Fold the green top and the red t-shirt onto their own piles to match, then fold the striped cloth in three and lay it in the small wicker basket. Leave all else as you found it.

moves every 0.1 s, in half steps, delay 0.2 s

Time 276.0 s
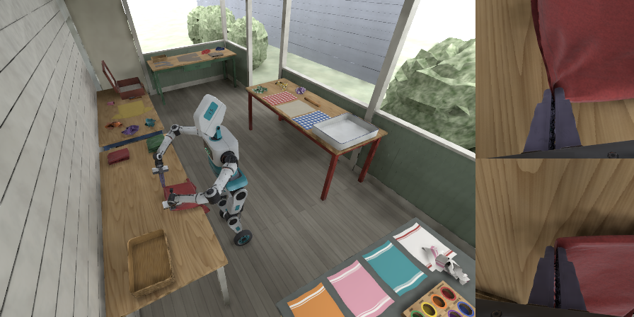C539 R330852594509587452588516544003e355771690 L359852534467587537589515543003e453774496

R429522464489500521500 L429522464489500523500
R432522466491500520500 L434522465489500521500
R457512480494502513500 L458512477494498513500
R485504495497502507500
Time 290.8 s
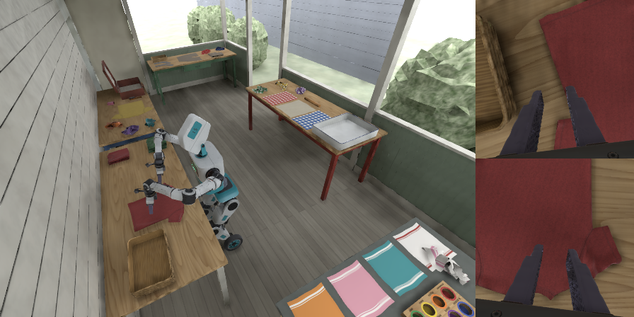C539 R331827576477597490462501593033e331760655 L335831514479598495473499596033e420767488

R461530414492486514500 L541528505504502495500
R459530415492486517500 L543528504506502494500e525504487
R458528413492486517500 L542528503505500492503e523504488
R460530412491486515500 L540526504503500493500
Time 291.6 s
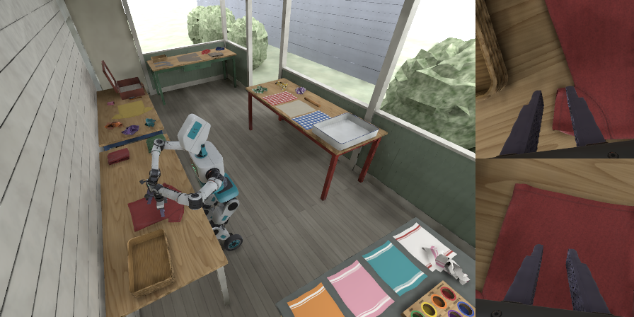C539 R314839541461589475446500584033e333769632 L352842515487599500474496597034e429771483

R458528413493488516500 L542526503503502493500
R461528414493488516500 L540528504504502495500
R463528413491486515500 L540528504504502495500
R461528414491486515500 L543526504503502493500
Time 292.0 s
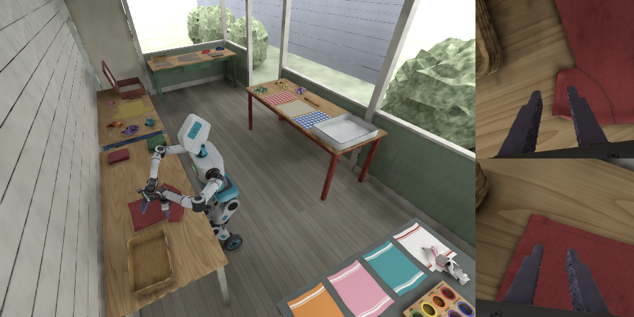C539 R305846521454582467437496578033e338780615 L363849516492600503475495597036e435775480

R462530420491488515500 L540528504503500493500
R478542448495492510500 L524542501502500496500e510508496
R491556482 L507556500e496514498
R496564498 L501560502e487522498
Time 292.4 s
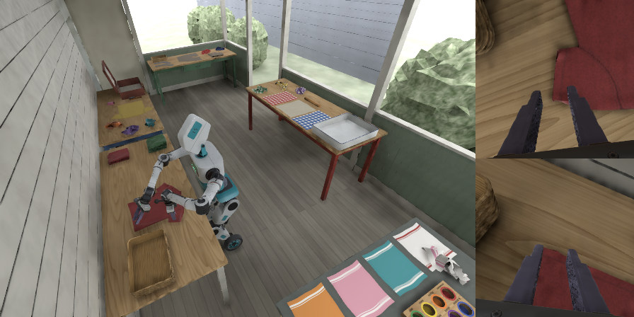C539 R297853504449575458431494572033e347792604 L371855517496600506475493597036e440778478

R499562498 L500558500e487524498
R502538499 L500536500e493512500
R500512500
hold
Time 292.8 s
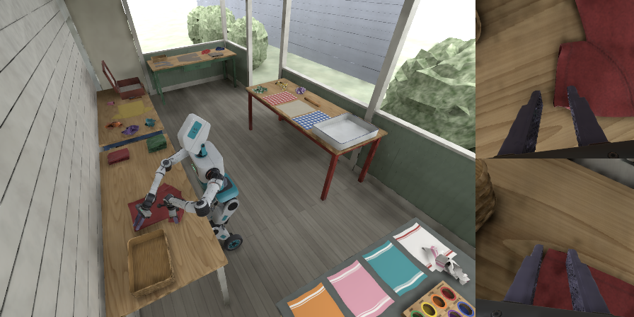C539 R297866503449575458431493572033e348799602 L372868517497600506476493597036e437782477

hold
hold
Re498508504
Re495518508
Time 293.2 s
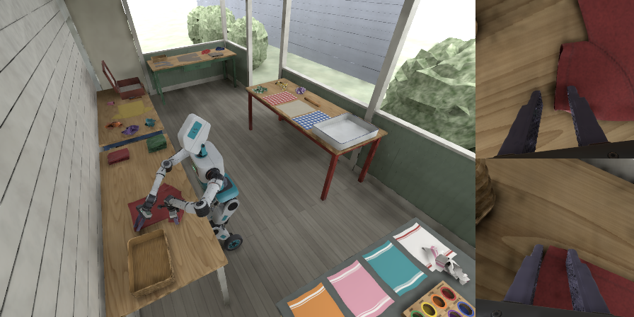C539 R297867503449575457431493572033e348799602 L372868517496600506476493597036e438782477

hold
Re499518506
L498500504
R501502502e499512506 L492502514
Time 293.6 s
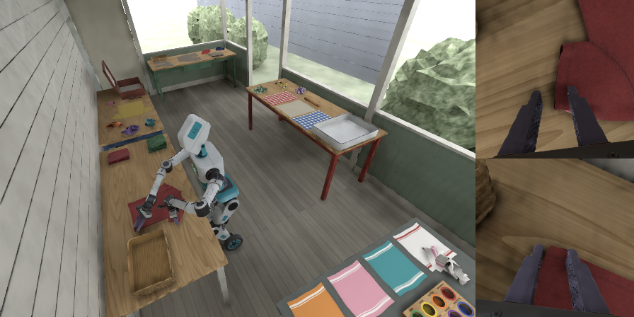C539 R297866502449574457430493571033e348801603 L372868517496600506476493597036e438782477

R504502500 L490504518
R503508501 L494510513
R502514499 L499516503
R502516499 L500518500
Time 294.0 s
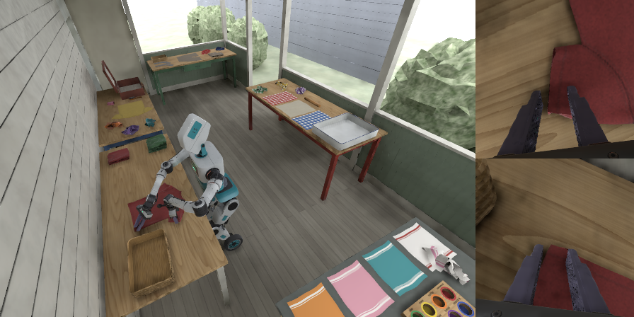C539 R297867503449574457431493572033e347804604 L370868520496600506476493597036e435782478

R500512500500500500495 L500514500500500500494
R497506502 L499508503
R495506503500500500490 L499506506500500500488
R493506504 L498506508
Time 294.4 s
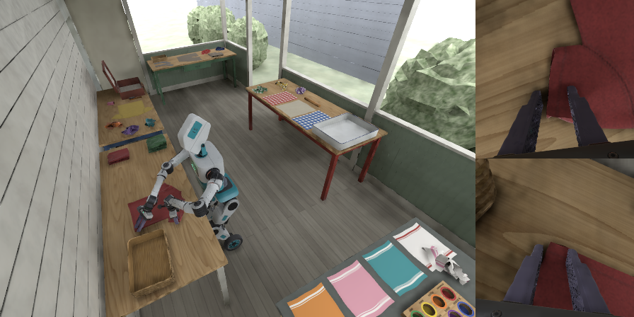C539 R297869502449574457430493572034e348805603 L370871520497600505475494597031e434783478

R494506506500500500490 L498506508502500499490
R494506506500500500490 L498506508502500499490
R498506504502500499496 L500506504502500499497
R496506505502500499500 L500506504
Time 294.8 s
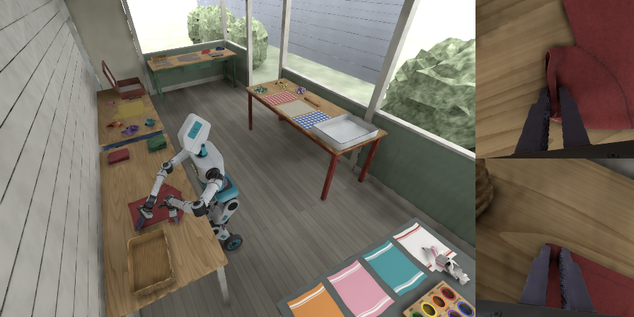C539 R296869503448574457430493571013e347805605 L370871521497600506476494597014e433783479

R495506503502500499497 L500506504500500500496
R496506505 L500506507
R496506505 L500506504
R494506506 L500506504
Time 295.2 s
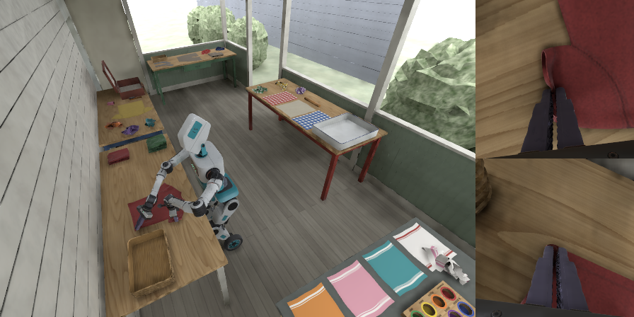C539 R296869504448574457430493571006e347805605 L369871522496600506476493597006e432783479

R494506506 L500506504
L500506504
hold
hold
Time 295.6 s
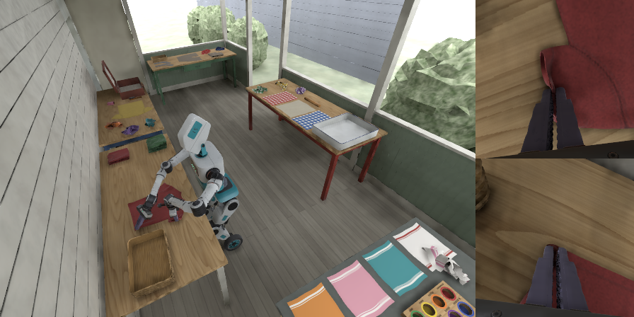C539 R296869504448574457430493571006e346805605 L369871523496600506476493597006e432783479

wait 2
R497500502498502497500 L500488504502496499500
R496494505497504495500 L497470507503494501500
R494490506495504496500 L493458511503492501495
R497486507495504496495 L492456517503492501500
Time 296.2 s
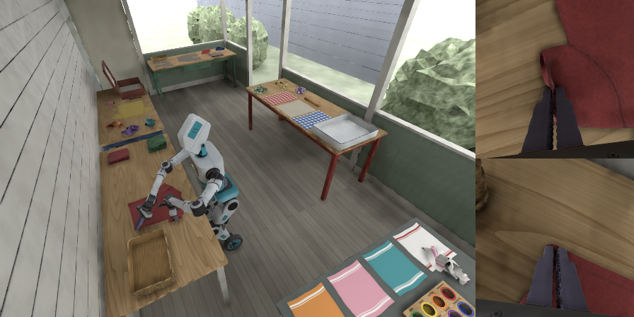C539 R295869505449574457430494571006e345805606 L369870523497600506475493596005e432782479

R495486508497504495500 L488458522504492500500
R494486509497504495500 L483460527504492500500e483478510
R493486511495504496500 L482462532502492499500e476474515
R491486512495504496500 L481466538502492499500e472480515
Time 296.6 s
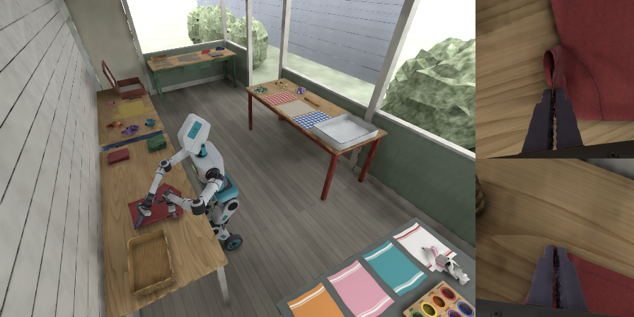C539 R294866506450575456433498574005e343804608 L367861527496600509469491595003e431779480

R492488514494504494500 L477470542503492501500e468482517
R492490514494504494500 L475474543503492501500
R491494515497506495500 L473476547503492501500
R491494515497504495500 L472480550504492500500
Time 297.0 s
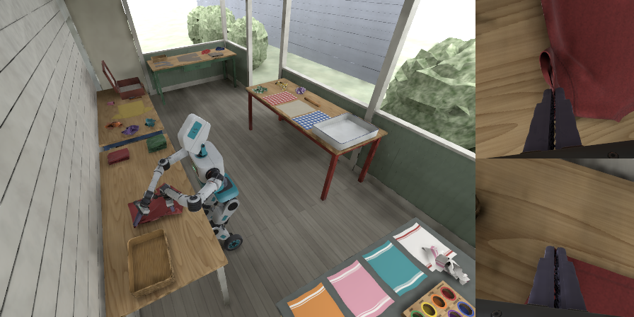C539 R293863509451575455435503576003e339802612 L363854535496599510463489592004e425774483

R489494516495504496500 L471486553506492501500
R488494519495504496500 L470492554504492502500
R490494518497504495500 L471496553503492501500e458490531
R489496516497504495500 L470500554503492501500e457490533
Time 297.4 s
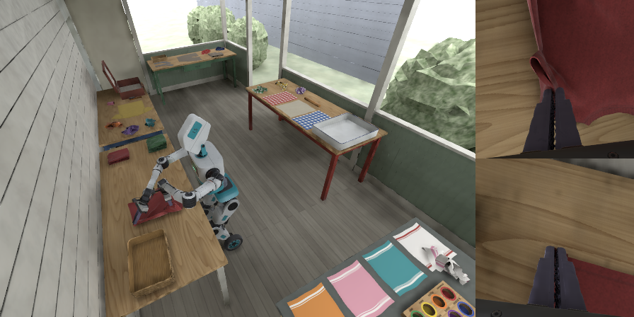C539 R291862512452575454438508578003e336801616 L357849545495599512458487590003e417772488

R489500516495504496500 L470504551503492501500e459496532
R490502518494504494500 L472508550503492501500e461502531
R492504517495504496500 L474514549504492502500e465504531
R491504515495504496500 L474520546504492502500e467508530
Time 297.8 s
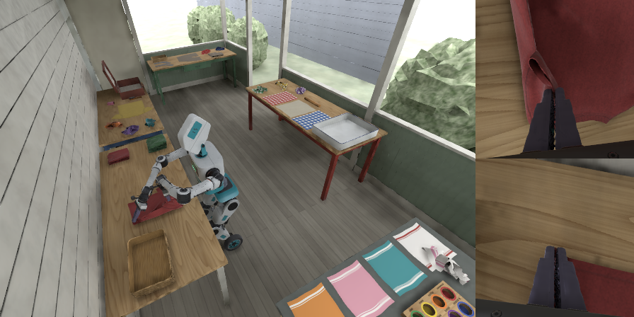C539 R288861516453575453440512579003e333801621 L351849557494599513453485587003e407770495

R491506512497504495500 L476524541504492500500e467512527
R491506512497506495500 L479526539504492500500
R493510511495504496500 L481530535503492501500
R495510510495504496500 L483534529503492501500
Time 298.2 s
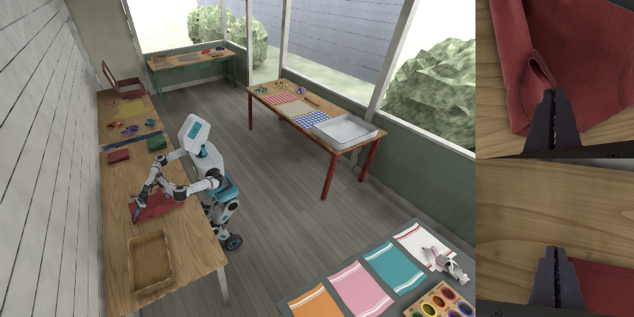C539 R286862519455575452443517581003e331802625 L345853567493599515448483583003e399772502

R495510508494504494500 L486536523504492502500
R497512507494504494500 L490540518504492502500
R498512504497504495500 L494540513503492501500
R498512504498504497500 L495538508503494501500
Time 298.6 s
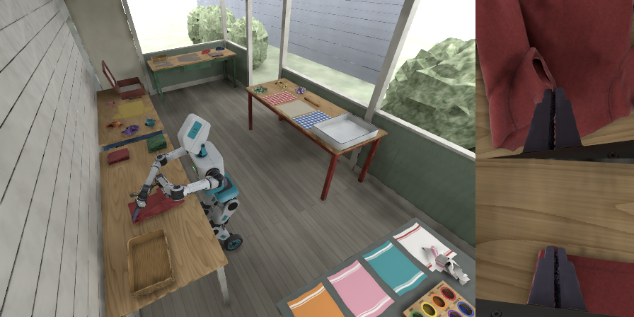C539 R285864522456575451447522582003e330803628 L342860574492598517443481580003e394776506

L498524504503496501500
R498504501497502499500
R500500500 L500500500
hold
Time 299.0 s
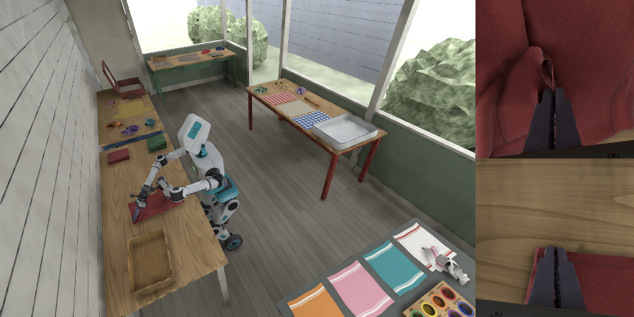C539 R285866522456575450449525582003e330805629 L341868576491598519439479577003e392780507

hold
R500500500506500501510 L500500500493500497510
R500500500510500505509 L500500500490500495509
R499502498511500507500 L500500500487500494500e482486532
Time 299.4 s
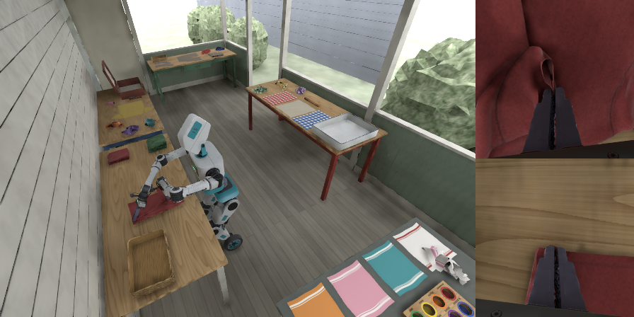C539 R285866522456575450450526583003e330805628 L341868576491598518439480577003e392780508

R501502497512500504507 L500502500487500494515
R502500499512500504500 L500502500487500494500
R502500499511500507512 L500502500487500494512
R500502500511500507500 L500500500489500493500
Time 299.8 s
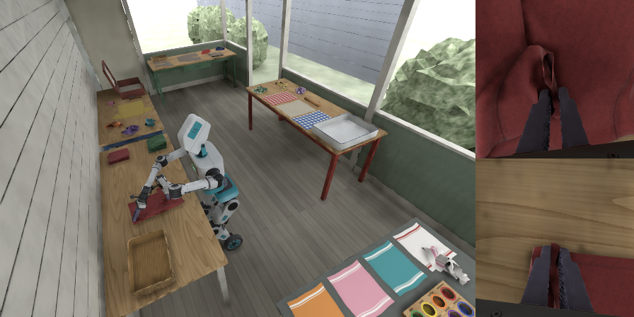C539 R285867522454577456449518584012e332804625 L341868576495599510439489578012e389778513

R498502501510500505500 L500500500490500495500
R497502507507500503500 L497500507
R494502513 L494500513
R490500518 L492500517
